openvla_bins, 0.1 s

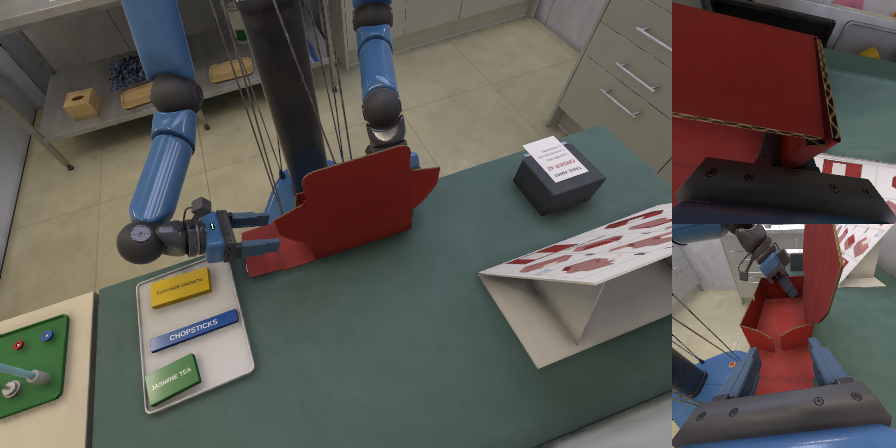R -137 16 740, 88 -7 46, 39 65 -65, 67. L 146 -26 803, 25 90 35, 95 -30 9, 13. Base. Camera 1514, -10 -55 -83

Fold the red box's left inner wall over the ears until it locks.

122 128 132 109 124 121 140 128 128 128 128 128 128 71 128 128 128
